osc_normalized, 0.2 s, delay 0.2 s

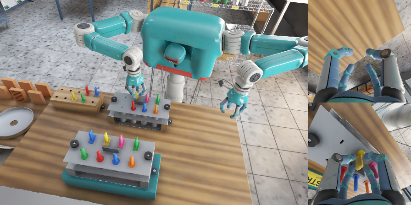R 391 -112 136, -2 6 -100, -20 98 6, 26, tips 0 -20 123, 20 0 123, 0 20 123, -21 0 123. L 369 340 183, 0 0 -100, -95 -33 0, 43, tips 0 28 123, 28 0 123, 0 -28 123, -29 0 123. Camera 1059 209 810, -67 -23 -70, -36 93 5

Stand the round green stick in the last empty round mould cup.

[0.010, -0.034, 0.144, 0.001, 0.002, -0.048, 0.57, 0.000, 0.000, 0.000, 0.000, 0.000, 0.000, 0.000, 0.000, 0.000, 0.000, 0.000, 0.000, 0.000, 0.000, 0.000, 0.000, 0.000, 0.000, 0.31, 0.000, 0.000, 0.000, 0.000, 0.000, 0.000, 0.000, 0.000, 0.000, 0.000, 0.000, 0.000]
